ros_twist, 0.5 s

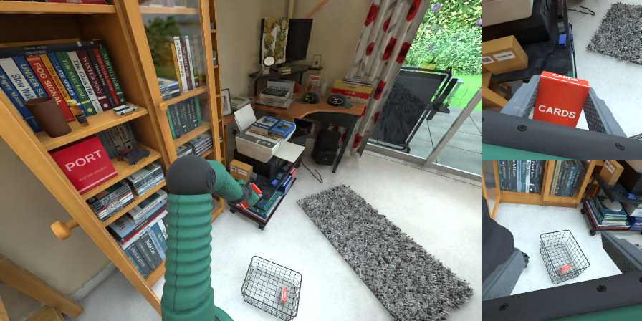R 376 -101 643, 5 86 -50, 88 20 42, 110. L 532 524 648, 69 32 -65, 10 -93 -36, 59. Base. Head 52 37. Camera 87 69 1317, 49 62 -61, 78 -62 0

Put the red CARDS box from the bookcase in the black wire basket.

right_twist: {linear: {x: 0.000, y: 0.000, z: 0.000}, angular: {x: 0.00, y: 0.00, z: 0.00}}
right_gripper: {position: 0.110}
left_twist: {linear: {x: 0.009, y: -0.159, z: -0.193}, angular: {x: -0.15, y: 0.27, z: -0.56}}
left_gripper: {position: 0.050}
cmd_vel: {linear: {x: 0.000, y: 0.000}, angular: {z: 0.000}}
head: {pan: 0.00, tilt: 0.00}
